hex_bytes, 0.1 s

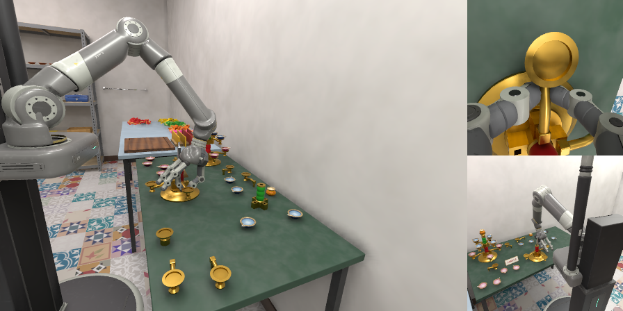R -179 390 849, -26 95 -18, -83 -32 -46, 5, tips 0 -15 175, 30 95 176, 0 13 177, -30 101 174. Base. Camera 455, 1 28 96, 100 -5 0

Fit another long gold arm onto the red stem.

800800800800800800FFF80077B8468008008008008CD87F800800800800800800
